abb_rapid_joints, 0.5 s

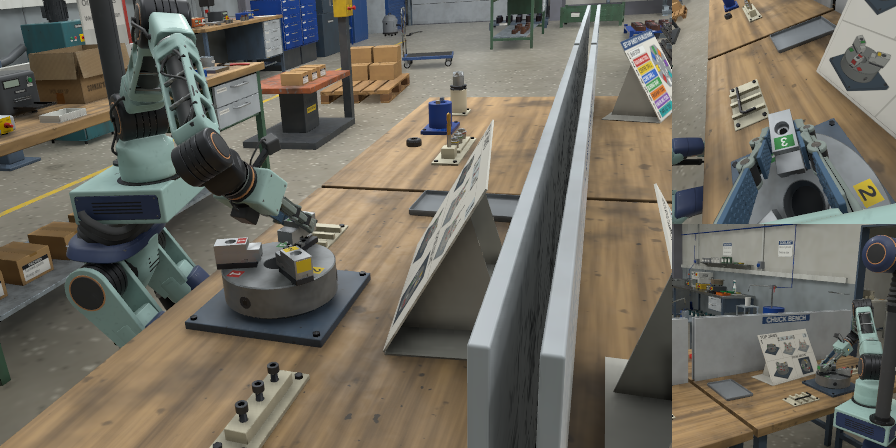R joints 50 51 -12 76 47 93 38, 441 -303 132, 29 72 -63, 92 -38 -1, 32. Torso joints 327. Base. Camera 702 -1385 540, -16 92 -35, 99 14 -7
MoveAbsJ [49.7,50.5,-11.8,76.0,46.6,92.9,38.0], vmax, fine, tool0;
g_MoveTo 31.5;
Set_torso [327.0];
Set_base [0.0,0.0,0.0];

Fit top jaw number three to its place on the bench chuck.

MoveAbsJ [50.0,51.0,-11.6,75.7,46.8,92.9,37.7], vmax, fine, tool0;
g_MoveTo 0.0;
Set_base [0.0,-0.2,0.0];
